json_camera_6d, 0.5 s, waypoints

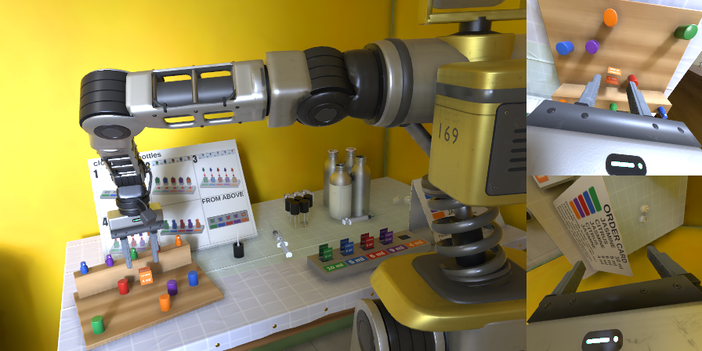R 556 -63 1101, -7 77 63, -28 -62 73, 110. L -273 188 905, 4 95 32, -92 16 -36, 47. Base. Camera 1293, -4 -95 -31
{"right": {"position": [0.556, -0.063, 1.101], "rotation": [-0.957, 0.131, -0.260, -0.284, -0.621, 0.731], "gripper": 0.110}, "left": {"position": [-0.273, 0.188, 0.905], "rotation": [0.396, 0.279, -0.875, -0.917, 0.163, -0.364], "gripper": 0.047}, "base": [0.000, 0.000, 0.000]}

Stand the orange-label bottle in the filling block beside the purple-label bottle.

{"right": {"position": [0.556, -0.063, 1.101], "rotation": [-0.957, 0.131, -0.260, -0.284, -0.621, 0.731], "gripper": 0.110}, "left": {"position": [-0.269, 0.225, 0.919], "rotation": [0.388, 0.278, -0.879, -0.921, 0.162, -0.355], "gripper": 0.038}, "base": [0.000, 0.000, 0.000]}
